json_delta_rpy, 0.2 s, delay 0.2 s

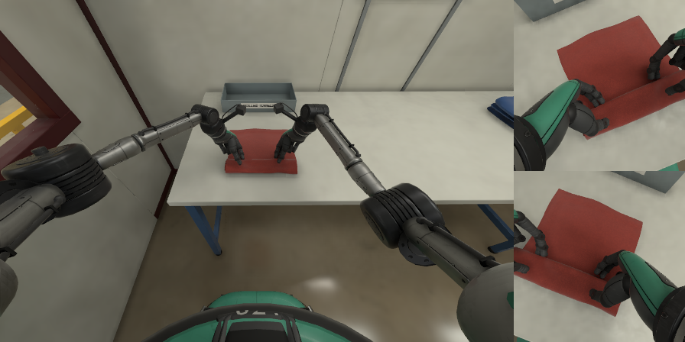R 597 -85 837, -41 35 -84, 90 -1 -44, 32, tips 15 24 124, 24 70 125, 6 71 125, -10 40 63, -21 39 58. L 590 65 837, -40 -36 -84, -90 0 43, 31, tips 15 -24 124, 24 -69 125, 7 -71 125, -10 -41 63, -22 -39 57. Base. Head 0 46. Camera 114 0 1339, 64 0 -77, 0 -100 0

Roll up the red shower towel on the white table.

{"right": {"position": {"x": 1.4, "y": -0.3, "z": 8.6}, "rotation": {"roll": -0.7, "pitch": -3.1, "yaw": 0.8}, "ring": {"ring_x": 0.0, "ring_y": -0.1, "ring_z": 1.1}}, "left": {"position": {"x": 1.1, "y": 0.0, "z": 9.3}, "rotation": {"roll": 0.5, "pitch": -3.3, "yaw": -1.2}, "index": {"index_x": 0.0, "index_y": 1.5, "index_z": 0.4}, "ring": {"ring_x": -0.1, "ring_y": 0.1, "ring_z": 1.1}, "little": {"little_x": -0.7, "little_y": 0.5, "little_z": 1.1}}}
